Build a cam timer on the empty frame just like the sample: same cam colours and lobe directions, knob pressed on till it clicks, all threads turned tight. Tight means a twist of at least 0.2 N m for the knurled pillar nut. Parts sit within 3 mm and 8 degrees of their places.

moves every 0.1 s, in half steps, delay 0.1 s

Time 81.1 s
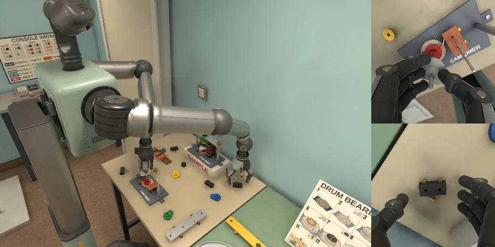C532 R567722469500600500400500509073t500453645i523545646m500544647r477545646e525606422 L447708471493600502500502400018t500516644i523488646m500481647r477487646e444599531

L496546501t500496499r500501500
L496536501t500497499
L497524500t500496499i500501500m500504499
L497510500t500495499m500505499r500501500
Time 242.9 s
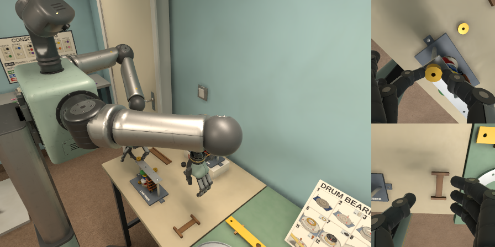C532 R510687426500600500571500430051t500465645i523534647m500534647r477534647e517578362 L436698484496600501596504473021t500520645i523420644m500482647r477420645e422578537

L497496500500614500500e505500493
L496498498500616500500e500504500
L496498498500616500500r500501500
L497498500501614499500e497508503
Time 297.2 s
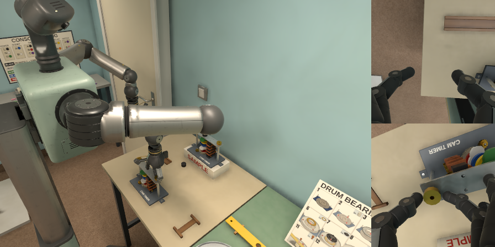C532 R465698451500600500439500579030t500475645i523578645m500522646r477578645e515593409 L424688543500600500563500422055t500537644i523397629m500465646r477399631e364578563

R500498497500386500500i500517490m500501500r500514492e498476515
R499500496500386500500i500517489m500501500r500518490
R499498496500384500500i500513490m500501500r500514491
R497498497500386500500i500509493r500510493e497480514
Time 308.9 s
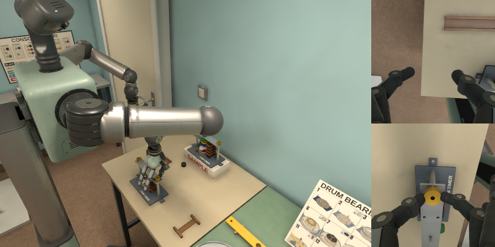C532 R464698451500600499416500445020t500480644i523586642m500517645r477581644e515597407 L424688543500600500563499422055t500537644i523397629m500465646r477399631e363579563

R500498497500580500500e500492503
R500498497501572499500i500501499r500498501e502476509
R500498497500570500500
R500498497500570500500i500500499
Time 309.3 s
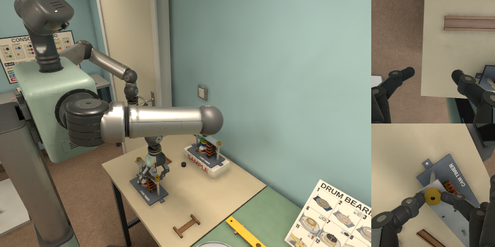C532 R464698451500600499400500500020t500480644i523586642m500518645r477580645e515596408 L424688543500600500563499422055t500537644i523397629m500465646r477399631e363579563

R500498497500570500500i500497501
R500498497500572500500i500496502
R500498497500572500500i500494503e500492503
R500498497500572500500e500482508
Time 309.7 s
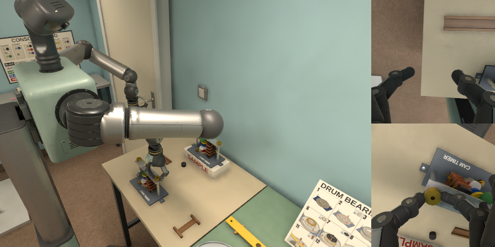C532 R465698451499600499414500551020t500480644i523582643m500518645r477579645e515597407 L424688543500600500562500422055t500537644i523397629m500465646r477399631e363579563

R500498497500566500500
R499498496500542500500i500497501
hold
R497498497
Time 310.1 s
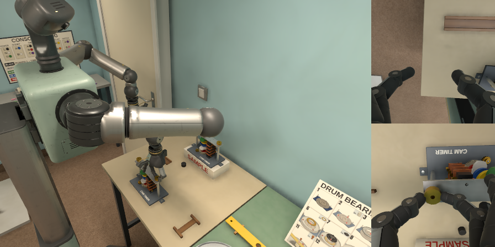C532 R465698451499600499434500575020t500480644i523578645m500517645r477579645e515596407 L424688543500600500562499422055t500537644i523397629m500465646r477399631e363579563

R500498497
hold
hold
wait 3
R500498497500506500500
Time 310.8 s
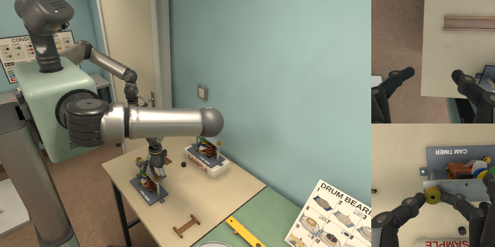C532 R465698451499600499434500575020t500480644i523577645m500517645r477579645e515596407 L424688543500600500563499422055t500537644i523397629m500465646r477399631e363579563

R500498497500514500500
R500498497500518500500
R499498499500518500500
R499498499500518500500
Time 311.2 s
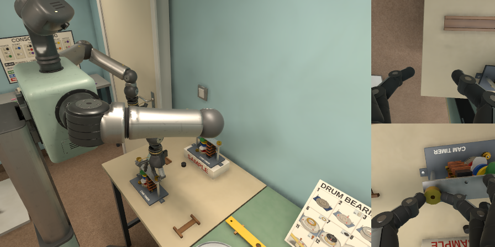C532 R465698451499600499443500582020t500480644i523577645m500517645r477579645e515597406 L424688543500600500563499422055t500537644i523397629m500465646r477399631e363579563

R499498496501518499500
R499498496501520499500
R499498499500518500500
R499498499500518500500
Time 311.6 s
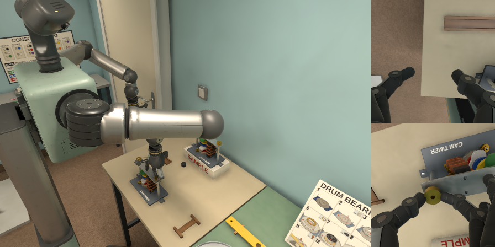C532 R465698451499600500454500589020t500480644i523577645m500517645r477579645e515598406 L424688543500600500562499422055t500537644i523397629m500465646r477399631e363579563

R499498499500518500500
R499498499500516500500
R499498499500512500500
R499498499500508500500
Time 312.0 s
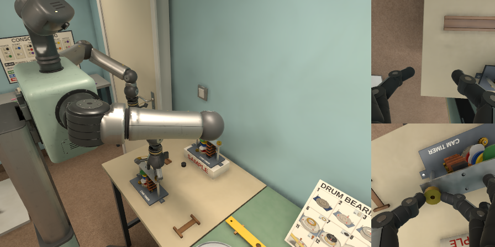C532 R465698451499600500463500593020t500480644i523577645m500517645r477579645e515598405 L424688543500600500562500422055t500537644i523397629m500465646r477399631e363579563

R499498499500498500500
hold
hold
hold
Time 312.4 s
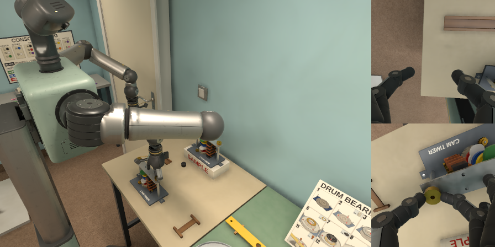C532 R465698451499600500462500593020t500480644i523577645m500517645r477579645e515598405 L424688543500600500563500422055t500537644i523397629m500465646r477399631e363579563

hold
R499496499t500513495m500480492e501490504
R499494499t500501500m500498500e501484507
R499494499t500499500m500501500e501484507
R499492499e501482507
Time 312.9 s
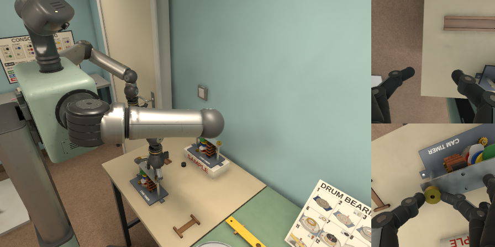C532 R465698451499600500462500593023t500478644i523577645m500519646r477579645e515596406 L424688543500600500562500422055t500537644i523397629m500465646r477399631e363579563

R497490497500500500500t500500499m500500499e503480506
R499486496t500500499m500501500e501486501
R500484497t500496500m500504500
R500482497i500511494m500505501r500511494
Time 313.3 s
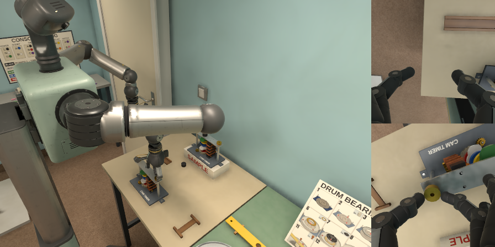C532 R465695451499600500462500593025t500478644i523577645m500520645r477579645e516593407 L424688543500600500563499422055t500537644i523397629m500465646r477399631e363579563

R500488497t500496501i500517491m500505501r500516490
Rt500497501m500504501r500517489
Ri500513491r500512491
Ri500509492r500509493
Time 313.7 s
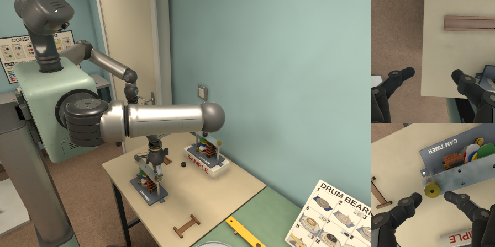C532 R465694451499600500462500593033t500474645i523594636m500525646r477596634e516592407 L424688543500600500563499422055t500537644i523397629m500465646r477399631e363579563

R502496493i500508494r500506495 L503498494
R511488476500498500500 L525502485
R527478456500496500500r500502498 L549510474
R548478428501494499500 L577518459
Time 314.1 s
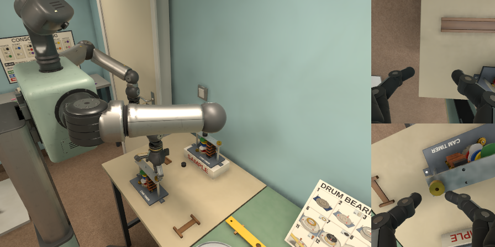C532 R468691447499600499461500592034t500474645i523602629m500525647r477602630e518590401 L430690541500600499562499422055t500537644i523397629m500465646r477399631e370580562

R563482406501492499500 L597522449
R571484394500490500500e508474349 L611526441
R571486394500488500500e490476347 L611526441
R562490402500488500500e477484353 L611528441
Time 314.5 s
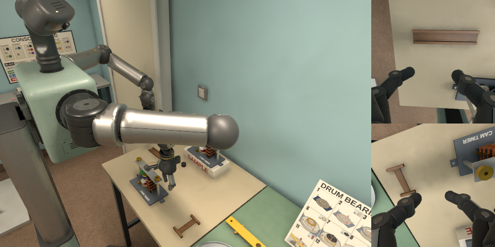C532 R483688425499600500454499589034t500473645i523602629m500525647r477602629e519585369 L453696529500600500562500422055t500537644i523397629m500465646r477399631e395585555

R553494416500492500500e467490375 L611528444
R539498437499494499500e468494409 L613530445
R527502459 L611528447
R514502479 L613528445
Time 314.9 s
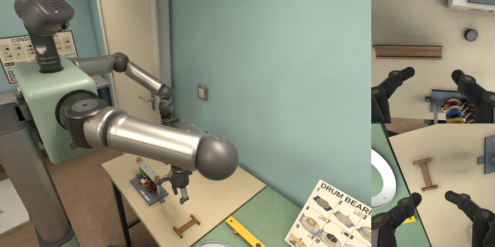C532 R493687411500600500450500586034t500473645i523602629m500525647r477602629e512583347 L478702517500600500562500422055t500537644i523397629m500465646r477399631e419592539

L605534449
L571550465501500499500
L533568483
L509568498
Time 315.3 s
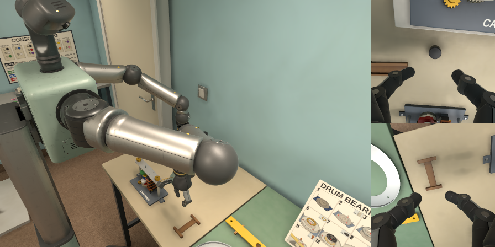C532 R494688409500600500450500586034t500473645i523602629m500525647r477602629e512584346 L496714508499600500562500422055t500537644i523397629m500465646r477399631e433602519

L497554503
L493532504
hold
hold
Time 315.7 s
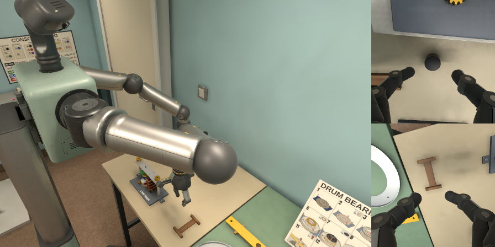C532 R494688410500600500450500586034t500473645i523602629m500525647r477602629e512584346 L496721509500600500562500422055t500537644i523397629m500465646r477399631e433607515

hold
hold
hold
R497496503 L494498503
hold
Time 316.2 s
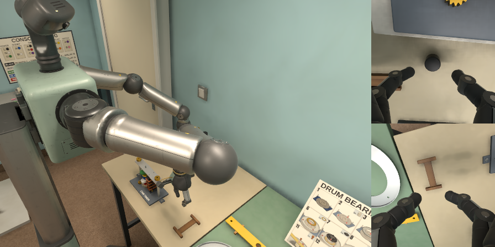C532 R494688410500600500450500587034t500473645i523602629m500525647r477602629e512584347 L496721509500600500562500422055t500537644i523397629m500465646r477399631e433607515

R497498503
L494496500
hold
L496500501t500499500m500501500r500498498
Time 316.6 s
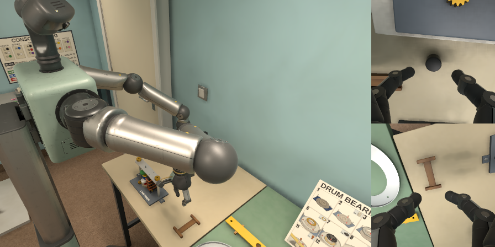C532 R494688410500600500450500587034t500473645i523602629m500525647r477602629e512584347 L495721509500600500562500422055t500537644i523397629m500465646r477399631e433607516

L496520501t500496500m500505500
L494542500t500492500m500508500
L494542500t500489500m500511500
L497528500t500489500m500512500
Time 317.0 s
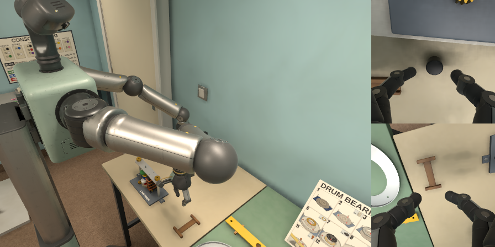C532 R494688410500600500450500587034t500473645i523602629m500525647r477602629e512584347 L495726509500600500562500422048t500534645i523397629m500468646r477400631e433611512

L496512498t500489500m500512500
L494502500t500489500m500507500
L496498501t500496500m500505500
Lt500493498i500501501m500514495r500499499
